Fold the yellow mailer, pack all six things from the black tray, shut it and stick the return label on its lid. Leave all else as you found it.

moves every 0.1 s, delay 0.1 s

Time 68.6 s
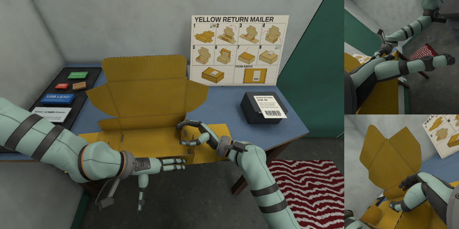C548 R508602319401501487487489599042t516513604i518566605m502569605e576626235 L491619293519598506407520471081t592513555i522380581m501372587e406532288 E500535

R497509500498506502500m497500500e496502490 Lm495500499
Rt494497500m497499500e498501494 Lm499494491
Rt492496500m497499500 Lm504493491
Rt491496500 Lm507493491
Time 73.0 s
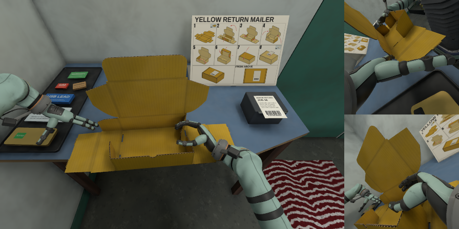C548 R507603320400502493493489599043t515511605i518566605m503567605e576626234 L411618337491600497401491487081t592513555i522380581m504371586e384570268 E500535

Rt489494498 L521498493
Rt489494498 L518499483501499501500
Rt489495498 L514499479501498500500
L515499479500498500500i501500501
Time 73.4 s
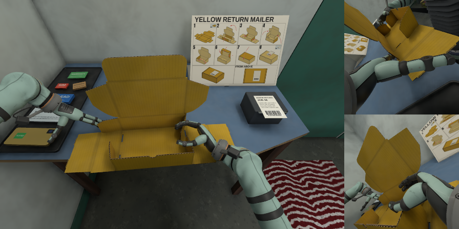C548 R507603320400501493493489599042t516512604i518566605m504567605e576626234 L419617333489599498402489485081t592513555i522380581m504371586e381570263 E500535

R501509499t490495498 L517499480499498500500i502502503
Rt490495498 L518498481i503503504
Rt490495498 L519497481i504501502
L519497481i504498499
